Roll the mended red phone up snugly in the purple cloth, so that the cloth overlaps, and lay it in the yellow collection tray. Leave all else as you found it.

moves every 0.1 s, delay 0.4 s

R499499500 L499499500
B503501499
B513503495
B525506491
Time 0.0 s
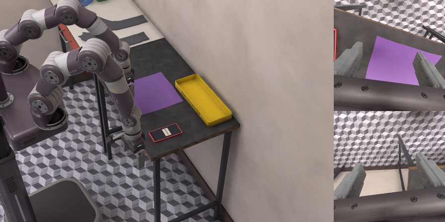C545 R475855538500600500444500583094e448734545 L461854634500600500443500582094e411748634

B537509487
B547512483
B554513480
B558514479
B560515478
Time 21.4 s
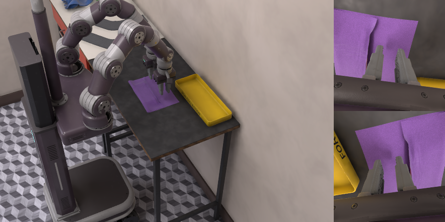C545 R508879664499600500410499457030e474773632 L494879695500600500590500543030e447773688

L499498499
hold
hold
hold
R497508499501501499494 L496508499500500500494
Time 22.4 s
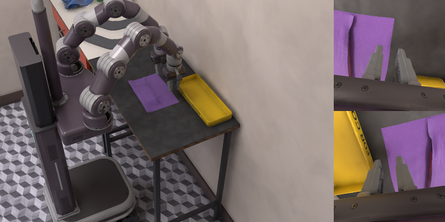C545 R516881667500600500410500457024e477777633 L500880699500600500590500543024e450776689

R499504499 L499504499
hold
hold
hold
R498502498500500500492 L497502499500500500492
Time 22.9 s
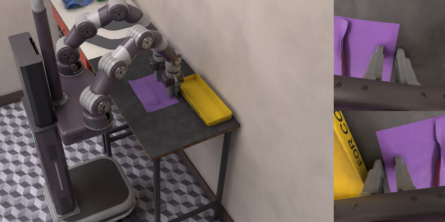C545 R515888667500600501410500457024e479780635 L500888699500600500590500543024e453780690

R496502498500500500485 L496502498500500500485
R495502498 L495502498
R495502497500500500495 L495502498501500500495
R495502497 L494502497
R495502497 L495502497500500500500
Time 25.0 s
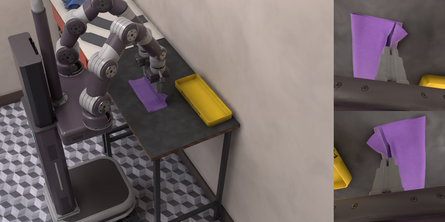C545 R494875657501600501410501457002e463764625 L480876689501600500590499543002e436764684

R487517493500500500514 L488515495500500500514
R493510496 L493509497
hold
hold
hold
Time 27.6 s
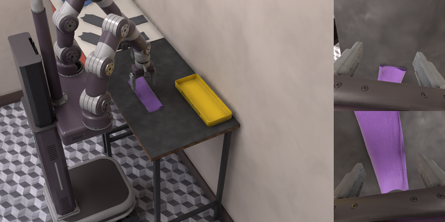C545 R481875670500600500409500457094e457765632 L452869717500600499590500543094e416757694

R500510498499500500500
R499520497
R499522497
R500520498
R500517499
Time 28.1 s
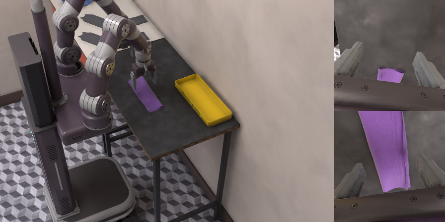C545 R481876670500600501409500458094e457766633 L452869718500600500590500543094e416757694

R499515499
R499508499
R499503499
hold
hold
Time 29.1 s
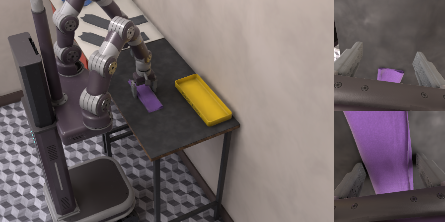C545 R481888670500600500410500457094e461772639 L452869718500600500590500543094e416757694

R505484498
R511470497500500499500
R518459496
R526458494500500499500
R537469492501499499500
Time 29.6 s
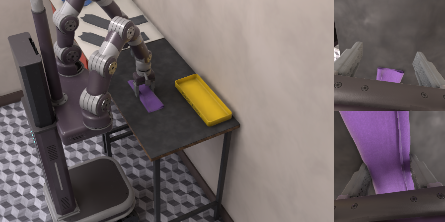C545 R481887670500600499410500457070e461771637 L452869718500600500590500543094e416757694

R546482491501499498500
R551493490
R552498490501499497500
R553500490
R553499490501499497500
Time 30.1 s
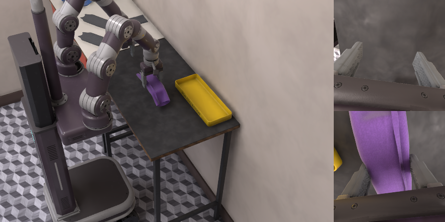C545 R496869667501600501410501457070e463765628 L452869717500600500590500543094e416757694

R553500490501499497500
R552501490501499497500
R552504490
R550507490
R541509492501500498500
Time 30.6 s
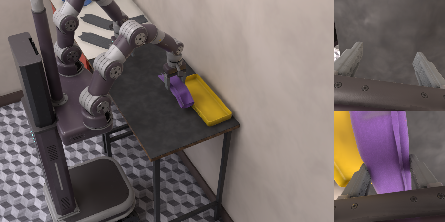C545 R524869661504600502411504455070e478772626 L452869717500600500590500543094e416756694

R531507494
R517504496500500498500
hold
hold
hold
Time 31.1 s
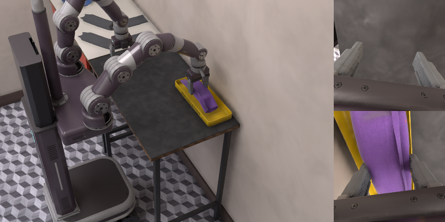C545 R549872656505600503411506455070e492784625 L452869717500600500590500543094e416756694

hold
hold
hold
hold
hold
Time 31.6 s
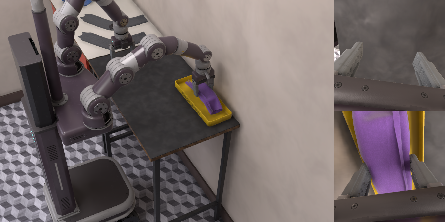C545 R552873655507600503411507455070e492785625 L452869717500600500590500543094e416756694

R499510500500500501500
R499522500499500502500
R499526499499500503500
R498523499499500503500
R498517499
R498512499
R499505499
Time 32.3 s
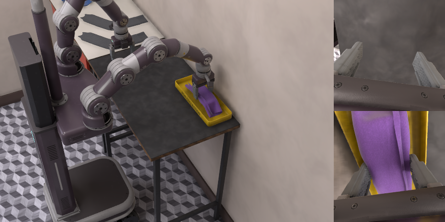C545 R552881655504600502411504454070e495790627 L452869717500600500590500543094e416756694

hold
hold
hold
R499499500500500500513
hold
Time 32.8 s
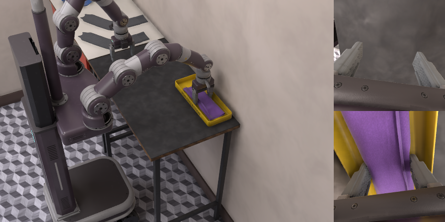C545 R551887655502600502411503455070e497794627 L452869717500600500590500543094e416756694

hold
hold
R499497499
R500485499500500498500
R499472499501500497500
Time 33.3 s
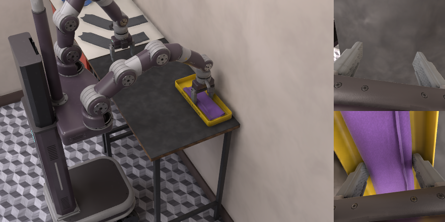C545 R551887655502600502411503455083e497794627 L452869717500600500590500543094e416756694

R493465494
R486466487501500499505
R476471476500500500500
R467474467499500502504
R463476464498500504500
R463477464498500504500
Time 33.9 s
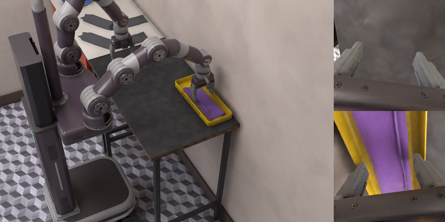C545 R550875653505600503411506455085e491783624 L452869717500600500590500543094e416756694

R469481469498499503500
R476485476498500503500
R486492487
hold
R498500499
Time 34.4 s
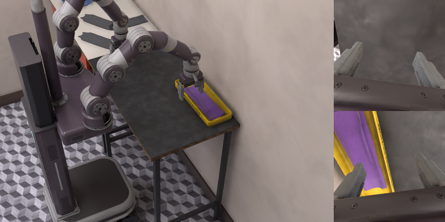C545 R532862637503600502411503454092e477765613 L452869717500600500590500543094e416757694

hold
hold
hold
hold
hold
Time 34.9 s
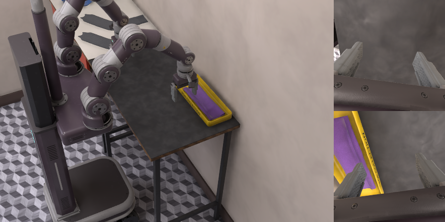C545 R528860632500600500411500454092e474763611 L452869717500600500590500543094e416757694

hold
hold
hold
hold
hold
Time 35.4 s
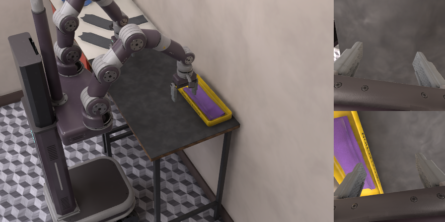C545 R527860632500600500411500454092e474763611 L452869717500600500590500543094e416757694

hold
hold
hold
hold
hold
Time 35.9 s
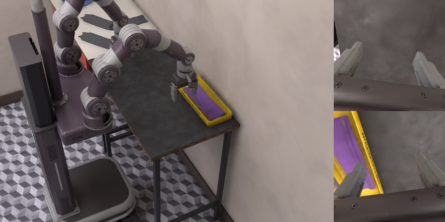C545 R527860632500600500411500454092e474763611 L452869717500600500590500543094e416757694

done
